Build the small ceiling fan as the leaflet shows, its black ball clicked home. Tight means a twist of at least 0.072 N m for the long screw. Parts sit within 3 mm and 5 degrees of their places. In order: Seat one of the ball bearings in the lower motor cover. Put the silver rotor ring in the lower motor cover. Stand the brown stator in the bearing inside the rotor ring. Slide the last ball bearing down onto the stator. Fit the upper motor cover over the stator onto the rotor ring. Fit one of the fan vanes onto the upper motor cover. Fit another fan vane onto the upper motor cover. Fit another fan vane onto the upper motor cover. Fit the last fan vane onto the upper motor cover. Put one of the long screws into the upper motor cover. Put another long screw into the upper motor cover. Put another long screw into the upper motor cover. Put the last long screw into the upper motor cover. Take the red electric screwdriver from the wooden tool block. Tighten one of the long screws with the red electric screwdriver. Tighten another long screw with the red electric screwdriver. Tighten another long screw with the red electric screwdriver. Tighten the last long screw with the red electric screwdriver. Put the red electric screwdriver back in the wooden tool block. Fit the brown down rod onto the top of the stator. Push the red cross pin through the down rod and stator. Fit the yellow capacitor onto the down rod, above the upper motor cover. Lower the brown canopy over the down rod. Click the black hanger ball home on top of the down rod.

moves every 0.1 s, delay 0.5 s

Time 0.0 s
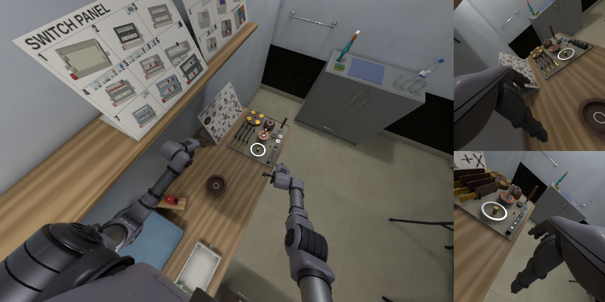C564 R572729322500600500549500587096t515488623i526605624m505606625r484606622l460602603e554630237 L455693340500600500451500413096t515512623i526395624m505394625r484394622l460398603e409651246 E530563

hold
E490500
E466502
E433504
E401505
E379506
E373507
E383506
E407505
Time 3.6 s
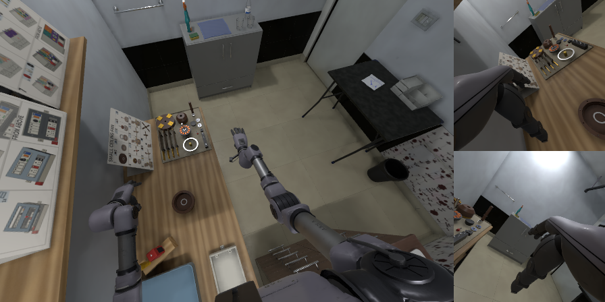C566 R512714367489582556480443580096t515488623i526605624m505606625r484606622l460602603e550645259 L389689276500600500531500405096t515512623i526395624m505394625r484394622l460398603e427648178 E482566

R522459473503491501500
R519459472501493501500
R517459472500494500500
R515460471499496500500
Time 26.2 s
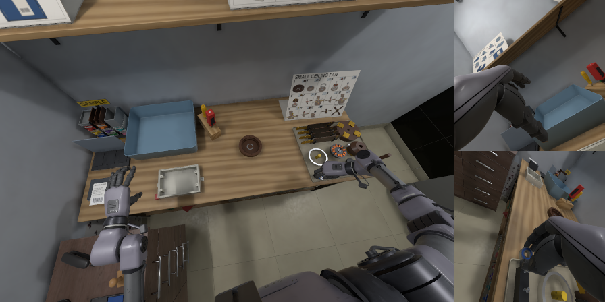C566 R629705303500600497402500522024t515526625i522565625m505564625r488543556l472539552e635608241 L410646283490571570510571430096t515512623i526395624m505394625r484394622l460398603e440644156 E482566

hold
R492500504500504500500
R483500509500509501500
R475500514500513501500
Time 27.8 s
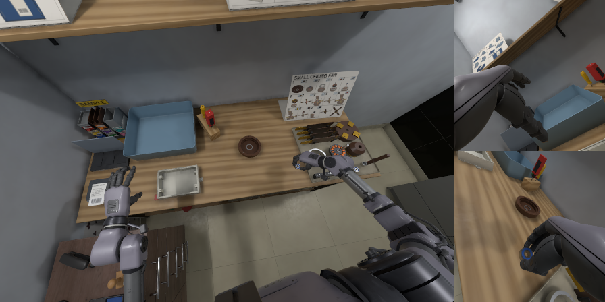C566 R598705320493600496430498571024t515526625i522565625m505565625r488543556l472540551e629619235 L410646282490571570510571430096t515512623i526395624m505394625r484394622l460398603e440645156 E482566

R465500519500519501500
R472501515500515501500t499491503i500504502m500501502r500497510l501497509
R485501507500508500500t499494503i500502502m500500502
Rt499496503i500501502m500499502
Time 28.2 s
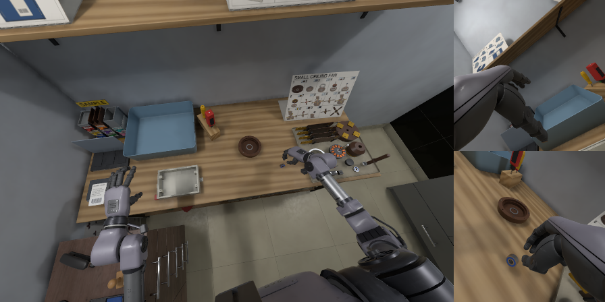C566 R583705328490600498452497588006t516538622i521558623m505560623r488543556l472540551e615633232 L410646282490571570510571430096t515512623i526395624m505394625r484394622l460398603e440645156 E482566

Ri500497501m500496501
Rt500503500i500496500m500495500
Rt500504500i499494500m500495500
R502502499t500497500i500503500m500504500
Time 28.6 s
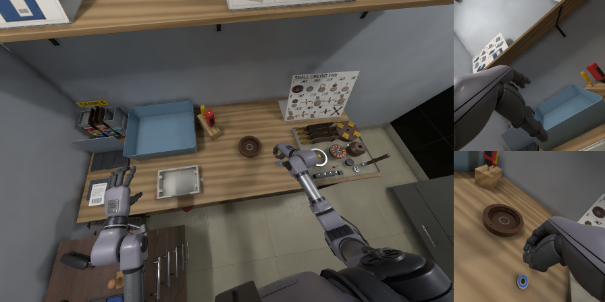C566 R570705335488599501474496597005t516538622i521558624m505559624r489540561l473538555e596645232 L409646282490571570510571430096t515512623i526395624m505394625r484394622l460398603e440645156 E482566

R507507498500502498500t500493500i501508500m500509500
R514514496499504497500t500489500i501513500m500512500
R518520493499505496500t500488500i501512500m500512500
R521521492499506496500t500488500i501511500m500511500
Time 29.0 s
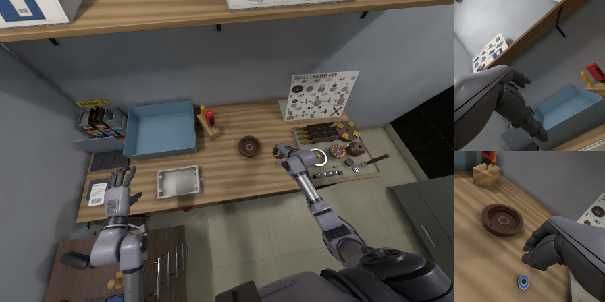C566 R570705335489599501475496597003t515537624i521556625m505555625r489540566l473537560e594646232 L410646282490571570510571430096t515512623i526395624m505394625r484394622l460398603e440645156 E482566

R518518493499505496500t500489500i501510500m500510500
R513512496499503497500m500507500
R506506498500502498500
R502502500
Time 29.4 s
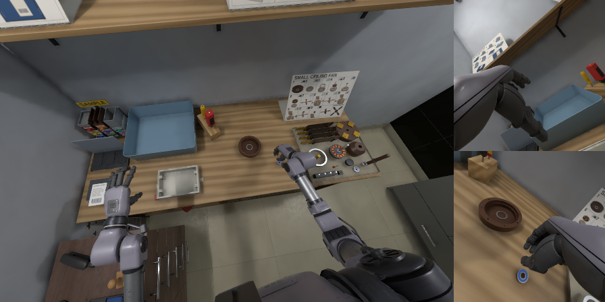C566 R574709334491600500478498598019t515530624i522564626m505564625r489540566l473537560e594646232 L410646282490571570510571430096t515512623i526395624m505394625r484394622l460398603e440645156 E482566

R499501500500500500500
hold
hold
R500508500
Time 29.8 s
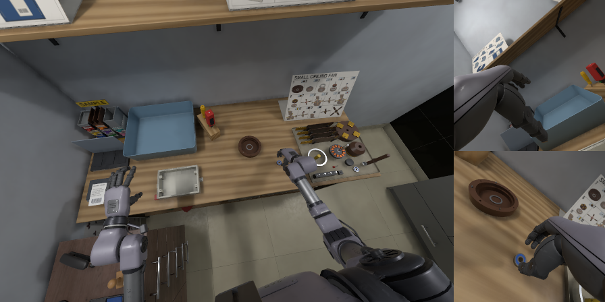C566 R581716332496600499485500599042t515518624i523575626m505575625r489540566l473537560e594646230 L410646282490571570510571430096t515512623i526395624m505394625r484394622l460398603e440645156 E482566

R501517500
R500520500
R500518500
R500511500
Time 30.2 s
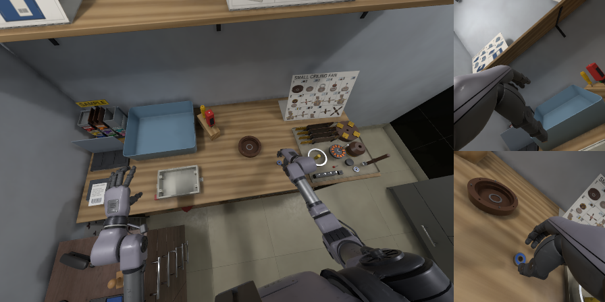C566 R581716332497600499485500599043t515518624i523576626m505576625r489540566l473537560e594646230 L410646282490571570510571430096t515512623i526395624m505394625r484394622l460398603e440645156 E482566

hold
hold
hold
hold
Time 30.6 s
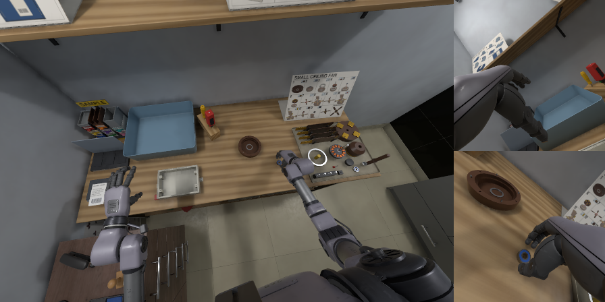C566 R581723332496600499485500599043t515518624i523576626m505576625r489540566l473537560e591647232 L410646282490571570510571430096t515512623i526395624m505394625r484394622l460398603e440645156 E482566

Rt500504500i500496500m500497500
Rt500506500i499494500m500495500
hold
Rt500504500i499494500m500495500
Rt500503500i499494500m500495500
Rt500503500i499494500m500495500
Rt500504500i499494500m500495500
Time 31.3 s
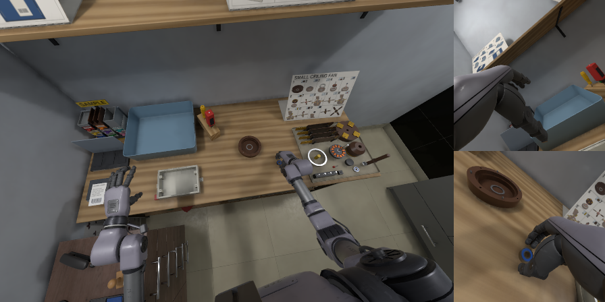C566 R581725332496600499485500599042t515518624i523575626m505576625r489540566l473537560e590648232 L410646282490571570510571430096t515512623i526395624m505394625r484394622l460398603e440645156 E482566

Rt500499500i500499499m500495500
Rm500495500
Rt500505499i500495499m500499499
Rt501513498i499492499m500498499r500501498l500500498
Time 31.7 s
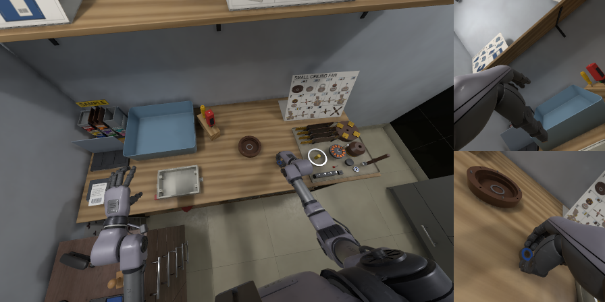C566 R581725332497600499485500599029t515524624i522567626m505569625r489540566l473537560e590648232 L410646282490571570510571430096t515512623i526395624m505394625r484394622l460398603e440645156 E482566

Rt501516496i499491498m500497498r500500497
Rt501515497l500500497
Ri499491497m500495498r500500497
Rt502514497r500500497l500500498
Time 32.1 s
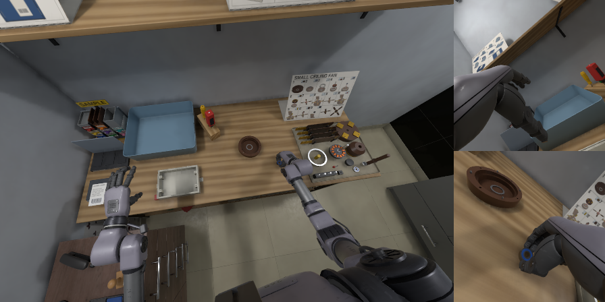C566 R581725332496600499485500599027t515523625i522565625m505564625r489540566l473537560e590648232 L410646282490571570510571430096t515512623i526395624m505394625r484394622l460398603e440645156 E482566

Rl500500498
Rt503515496r500500497l500500498
R500494500i499490497l500500498
R500483500t503516496r500501497l500501498
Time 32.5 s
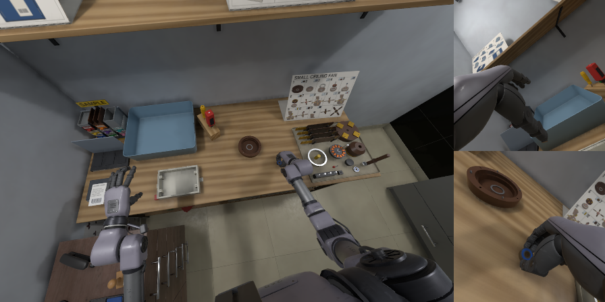C566 R581725332496600499485500599024t514525624i522564626m505564625r489540563l473537558e590647232 L410646282490571570510571430096t515512623i526395624m505394625r484394622l460398603e440645156 E482566

R500470501l500501498
R500459500
R495455503500502501500t502515496r500501499l500501498
R485457509500505501500
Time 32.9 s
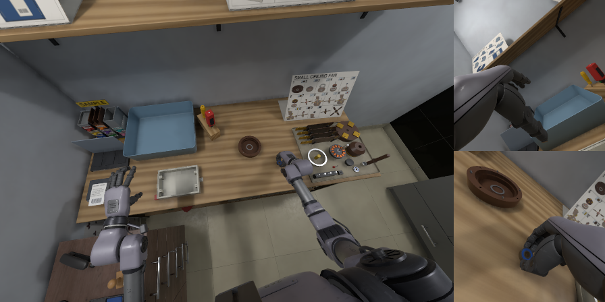C566 R581725332496600499485500599024t514525624i522564626m505564625r489540560l473537555e590647232 L410646282490571570510571430096t515512623i526395624m505394625r484394622l460398603e440645156 E482566

R473468517500508502500
R463481523500512503500r500502499l500501499
R456490527500514504500
R454496527500515503500
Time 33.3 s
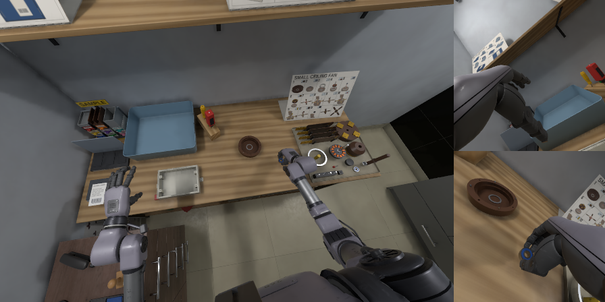C566 R581713332497600500485500599024t515525624i522564626m505564625r488541557l473538553e596645229 L410646282490571570510571430096t515512623i526395624m505394625r484394622l460398603e440645156 E482566

R455500527500515503500
R456503527501515503500
R457510526501514503500
R460520524501513503500
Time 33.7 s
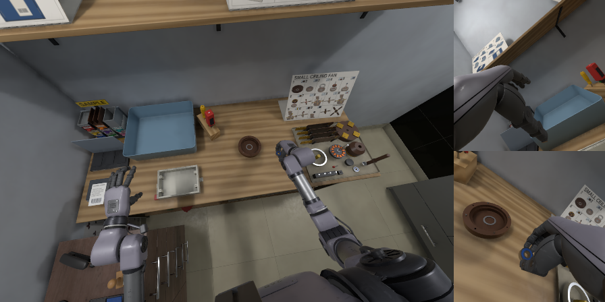C566 R571699338494600500497499600024t515525624i522564626m505564625r488542556l472539551e589648233 L410646282490571570510571430096t515512623i526395624m505394625r484394622l460398603e440645156 E482566

R468531519501511502500
R478540513500507501500
R487540506500504501500
R496533502
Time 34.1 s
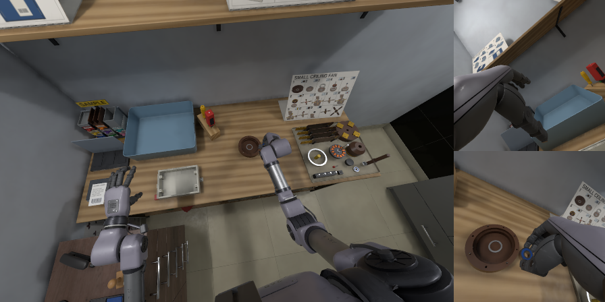C566 R551698350489599502520500598024t515525624i522564626m505564625r488543556l472540551e564651244 L410646282490571570510571430096t515512623i526395624m505394625r484394622l460398603e440645156 E482566

R500522500
hold
R501502500
hold
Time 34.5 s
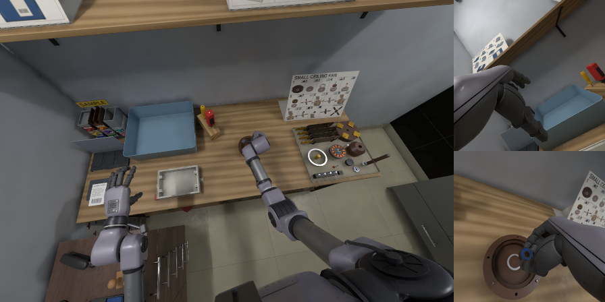C566 R537711358486599505535501594024t515525624i522564626m505564625r488543556l472540551e549647254 L410646282490571570510571430096t515512623i526395624m505394625r484394622l460398603e440645156 E482566

hold
hold
R501502499501500501500
R501504498502500502500
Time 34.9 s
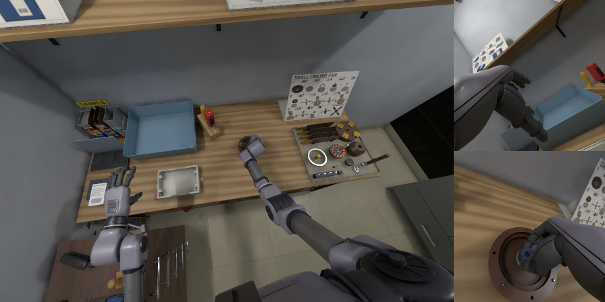C566 R535720359485599505536501593024t515525624i522564626m505564625r488543556l472540551e547645259 L410646282490571570510571430096t515512623i526395624m505394625r484394622l460398603e440645156 E482566

R501505498502500501500
R501504500
hold
R501501500499500499500
R501501499499500498500
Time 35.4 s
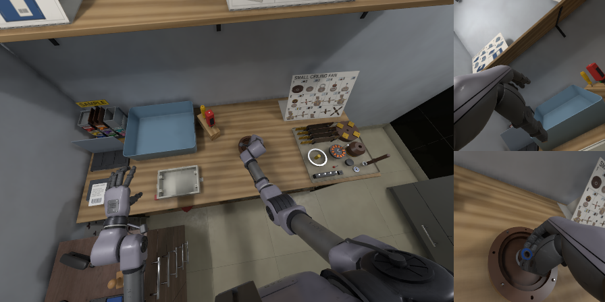C566 R536721359484599506536500593024t515525624i522564626m505564625r488543556l472540551e548645258 L410646282490571570510571430096t515512623i526395624m505394625r484394622l460398603e440645156 E482566

R500501499499500497500
R499501500498500496500i499489497m500497500
R499502500498500495500
R499502500498500495500
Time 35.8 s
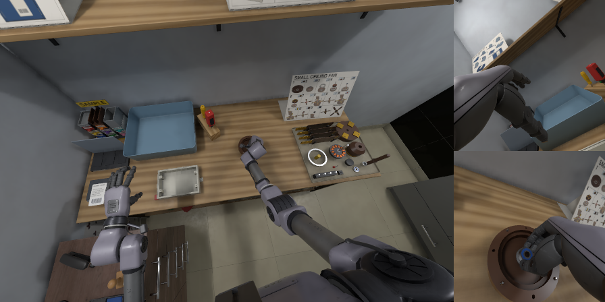C566 R536722359484598507537499593024t515525624i522564626m505564624r488543556l472540551e548645258 L410646282490571570510571430096t515512623i526395624m505394625r484394622l460398603e440645156 E482566

R498502500498500495500
hold
hold
hold
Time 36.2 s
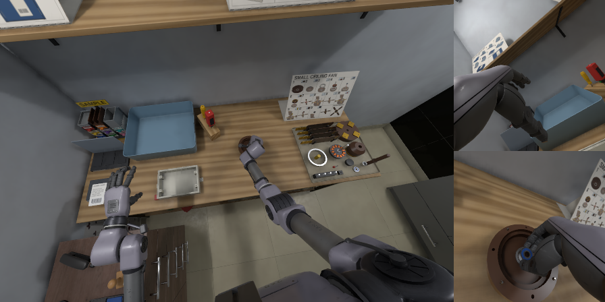C566 R536722359489599505536499593024t515525624i522564626m505563625r488543556l472540551e547645259 L410646282490571570510571430096t515512623i526395624m505394625r484394622l460398603e440645156 E482566

R500500500500500500500
hold
hold
hold
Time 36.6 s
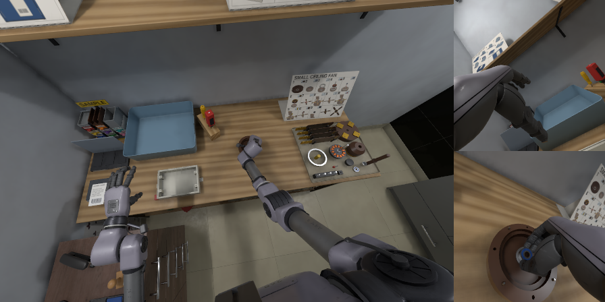C566 R536722359495600503536498593024t515525624i522564626m505563625r488543556l472540551e545643261 L410646282490571570510571430096t515512623i526395624m505394625r484394622l460398603e440645156 E482566

R500500500
hold
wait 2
Rt502511498i499492498m500498499
Rt500503500i500498500m500499500
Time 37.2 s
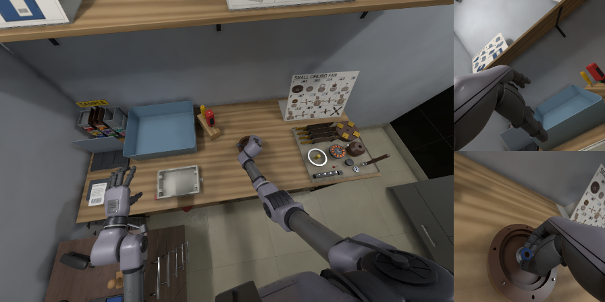C566 R536722359495600504536498593024t515525624i522564626m505563625r488543556l472540551e545643261 L410646282490571570510571430096t515512623i526395624m505394625r484394622l460398603e440645156 E482566

Rt500499500i500501500m500501500
hold
Rt500500499m500502500
Rt500500499i500501500
Rt500497500i500504500m500504500
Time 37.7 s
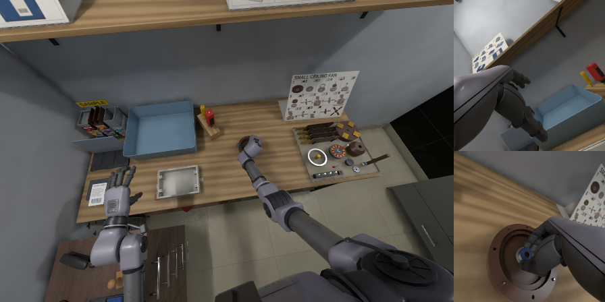C566 R536722359495600503536498593024t515525624i522564626m505564625r488543556l472540551e545643261 L410646282490571570510571430096t515512623i526395624m505394625r484394622l460398603e440645156 E482566

Rt500493500i501509499m500510500r500498503l500499503
Rt500494500m500510500r500497506l500499504
Rt500498500m500506500r500497506l500499505
Rt500501500r500499506l500499505
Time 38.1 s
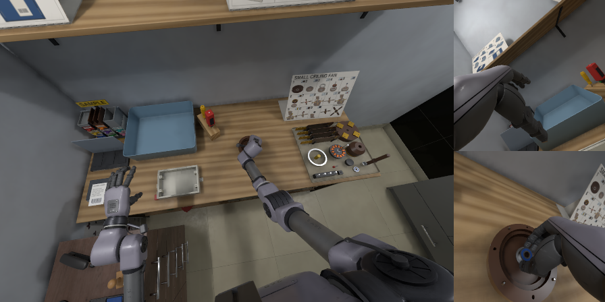C566 R536722359495600503536498593027t515523624i522566626m505565625r488543556l472540551e545643261 L410646282490571570510571430096t515512623i526395624m505394625r484394622l460398603e440645156 E482566

Rr500500505l500499504
Rl500499503
Rt500501500r500500502
Rl500500501
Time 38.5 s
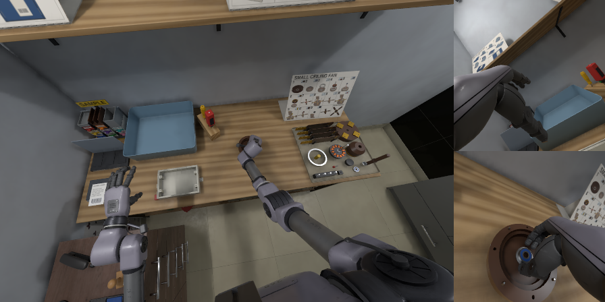C566 R536722359495600503536498593042t515517624i523574625m505574625r488541560l473539554e545643261 L410646282490571570510571430096t515512623i526395624m505394625r484394622l460398603e440645156 E482566

Rl500500501
hold
R500498500
R500490500499500500500
R500483499
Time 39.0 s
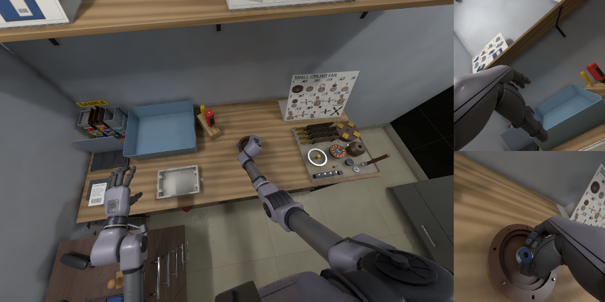C566 R536722359495600504536498593041t515519624i523575625m505575625r489540566l473538559e545643261 L410646282490571570510571430096t515512623i526395624m505394625r484394622l460398603e440645156 E482566

R500480499
R500481499
R500488500
hold
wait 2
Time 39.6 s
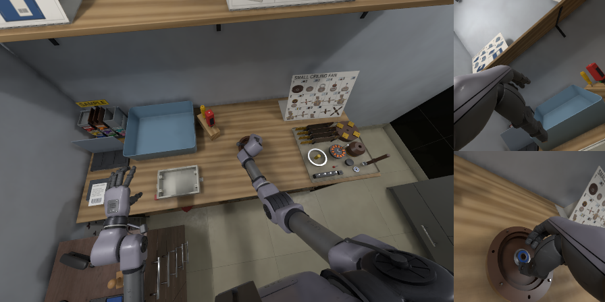C566 R536718359495600503536499593041t515519624i523575625m505575625r489540566l473538560e545644259 L410646282490571570510571430096t515512623i526395624m505394625r484394622l460398603e440645156 E482566

hold
Rt500492501i501511500m500504500r500500502
Rt499473500i503531496m500521499r500502516l500499508
Rt500456492i505547485m500539492r498529543l499510532
